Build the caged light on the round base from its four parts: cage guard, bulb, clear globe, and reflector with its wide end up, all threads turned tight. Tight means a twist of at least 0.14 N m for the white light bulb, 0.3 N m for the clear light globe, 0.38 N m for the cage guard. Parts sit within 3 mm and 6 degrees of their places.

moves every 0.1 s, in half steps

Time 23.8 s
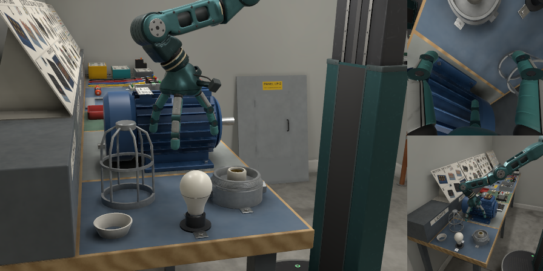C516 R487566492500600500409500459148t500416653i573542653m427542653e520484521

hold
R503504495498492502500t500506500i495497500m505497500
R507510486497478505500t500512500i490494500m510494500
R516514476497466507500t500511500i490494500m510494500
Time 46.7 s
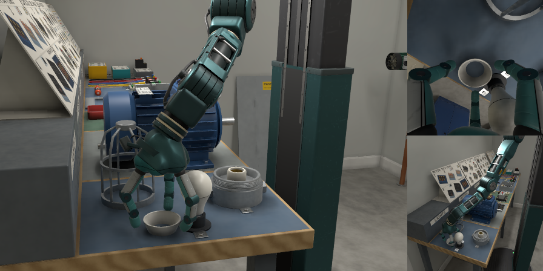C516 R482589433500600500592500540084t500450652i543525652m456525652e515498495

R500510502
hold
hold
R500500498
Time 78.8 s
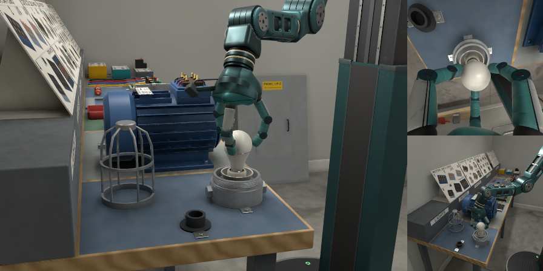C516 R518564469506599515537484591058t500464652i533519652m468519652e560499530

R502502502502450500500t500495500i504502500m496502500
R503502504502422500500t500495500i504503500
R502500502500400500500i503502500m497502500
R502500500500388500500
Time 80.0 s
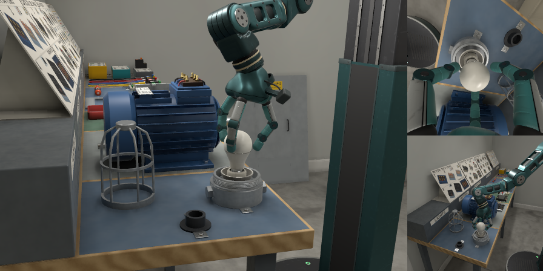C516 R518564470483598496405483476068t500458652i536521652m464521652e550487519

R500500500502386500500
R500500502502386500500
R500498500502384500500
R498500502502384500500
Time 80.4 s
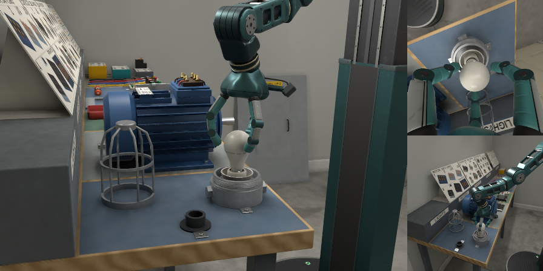C516 R518564470492599485453483414068t500458652i536521652m464521652e550483515

R498500500500386500500
R500500500500386500500
R500500500500386502500
R498500498500386502500
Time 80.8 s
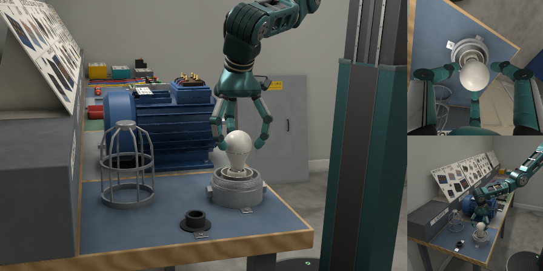C516 R518564470505599484530483406068t500458652i536521652m464521652e555487516

R498500498502386502500
R500500498502386502500
R500500500500390502500
R500500500500408500500
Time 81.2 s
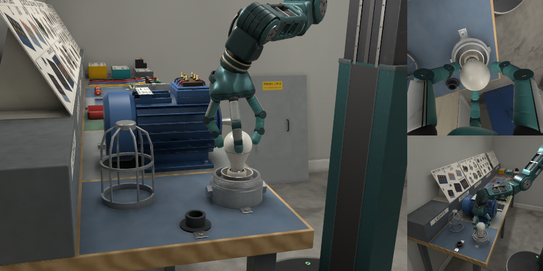C516 R518564470514599492588484455068t500458652i536521652m464521652e559493521

R500500500500434500500
R500500500500464500500
hold
hold
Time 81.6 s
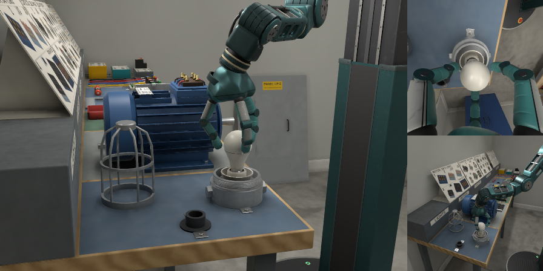C516 R518564470516599496596484476068t500458652i536521652m464521652e560495523

hold
R500500500500502500500t500505500i495497500m505497500
R500500500500504500500t500510500i490495500m509495500
R500500500500508500500t500501500i497498500m503498500
R500500500500512500500t500505499i493496498m507496498
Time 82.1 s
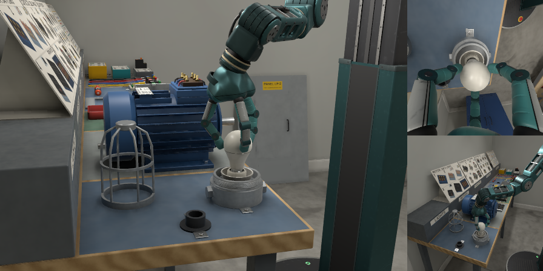C516 R518564470516599496595484473056t500464652i531518653m469518652e560495523

R500500500500528500500t500508498i489494496m510494497
R500500500500548500500t500510498i487493496m512493496
R500500500498576500500t500509498m512493496
R502500502498596500500
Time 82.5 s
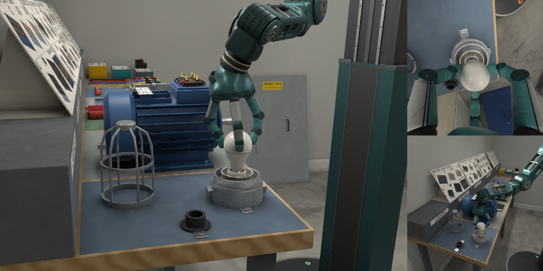C516 R518564470513599491581484444053t500465652i530517652m471517652e559493521

R502500502500606500500
R502500500500610498500
R502500500500610498500
R502500500500610500500
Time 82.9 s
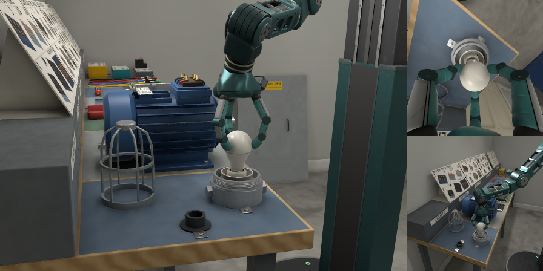C516 R518564470503599483520483403053t500465652i530517652m471517652e555487516

R504500499500610500500
R504500499500608498500
R502500498498608498500
R502500498498610500500
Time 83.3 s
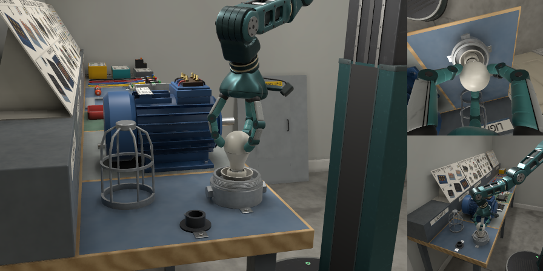C516 R518564470490599486447483417053t500465652i530517652m471517652e550483514

R502500498498610500500
R502500498498610498500
R501500496498610498500
R501500496498610500500
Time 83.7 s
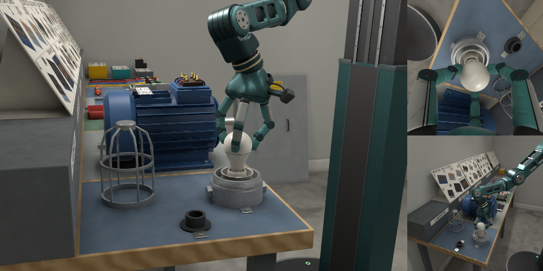C516 R518564470483599497404483479053t500465652i530517652m470517652e550486518

R499500496498608500500
R499500496498608500500
R499500496498610500500
R499500496498610500500
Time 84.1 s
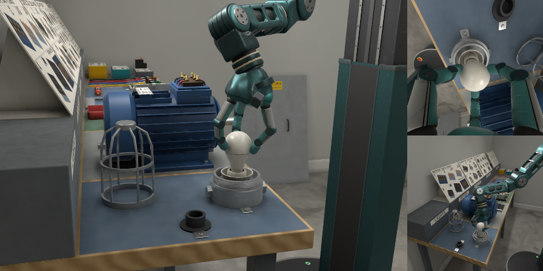C516 R518565470485598509417483552053t500465652i530517652m470517652e553492524

R499500496498610500500
R497500496498606500500
R498500498498598502500
R498500498498588502500
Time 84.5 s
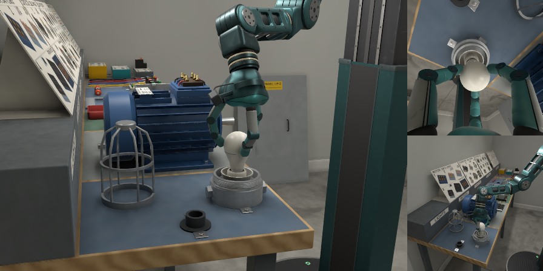C516 R518565470496599516475483595053t500465652i530517652m470517652e557497529

R498500498500576502500
R498500498500568500500
R500500498500558500500
R500502500500550502500
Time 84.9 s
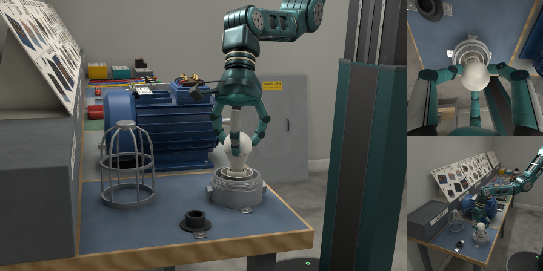C516 R518564470504599515522484596053t500466652i531518652m469518652e559499530

R500504502502540502500
R502504502502532502500i487494496m514493496
R502504502500520500500i486494496m514493496
Ri486494496m513494496
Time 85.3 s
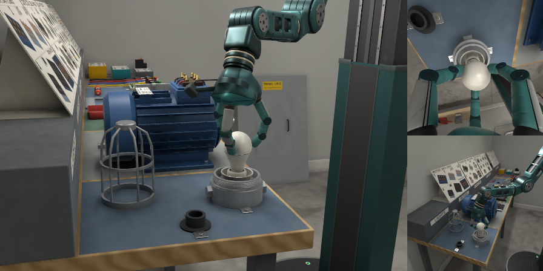C516 R518564469507599514542485589052t500467652i531518652m471517652e560499530

R500504502502502500500i487494496m512494496
Ri487495496m512495496
Ri486494496m513495496
Rt500508498i484493495m515494496
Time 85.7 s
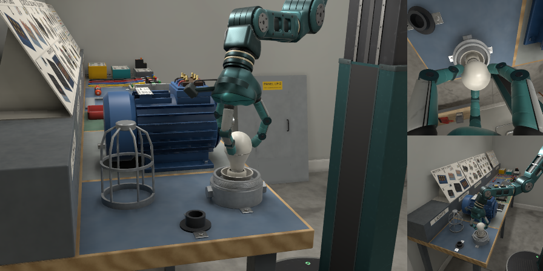C516 R518564470507599514543484589052t500467652i531518652m471517652e560499530

R500504502502502502500t500509497i482492494m516493495
R500504502502504500500t500510497i481492494m517493495
R500504502502506500500i481492494m517493494
Ri481492494m517493494
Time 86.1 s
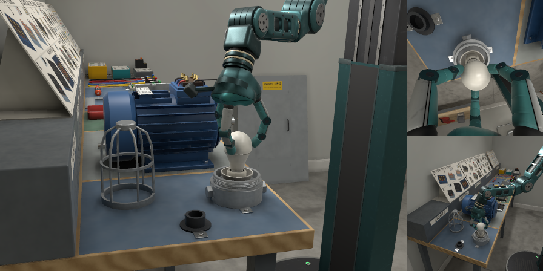C516 R518564470507599514545484588051t500467652i530517652m471517652e560499530

R500504502502506500500i482493494m517493494
Ri482493494m517493494
Ri482493494m517493494
Ri481493494m518494494
Ri481493494m518494494
Ri481493494m518494494
Rt500507498i486495496m514495496
Rt500502499i495498499m505498499
R502502502502500502500t500499500i501500500m499500500
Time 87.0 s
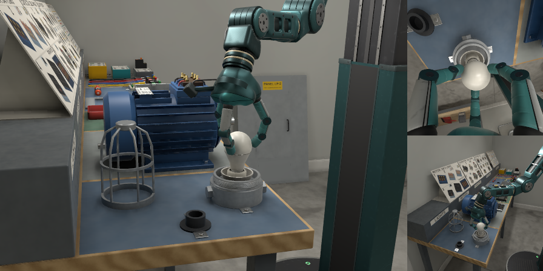C516 R518564470508599514546484587053t500466652i531518652m470517652e560499530

Rt500499500m499501500
R500498502500498500500t500498500i501501500m498501500
R503482504498498500500t500498500i501501500m498501500
R503464504496498503500t500494500i504503500m495503500
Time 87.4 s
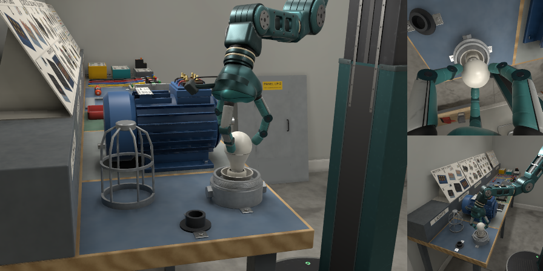C516 R518562470507599513545485588057t500464652i533519652m468518652e561500531

R499446506495498503500t500488500i509505500m490506500
R492438512495500503500t500484500i513508500m486508500
R479436527495504503500t500482500i516509500m484509500
R467436539495508503500t500487501
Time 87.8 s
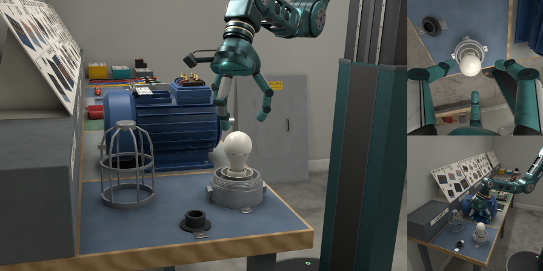C516 R515549473504600508546491588092t500445652i547527653m453527652e562502534

R453438552495512503500
R445442562496514503500
R437444572496516503500
R432448577496518503500
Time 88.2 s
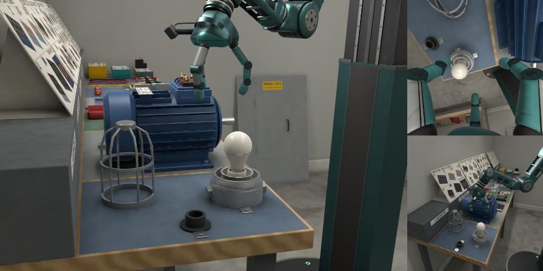C516 R504537486502600504555495583102t500441653i551530652m449529652e558502539

R429454582498520502500
R427460586498522500500
R428466588498524500500
R429472592500524502500
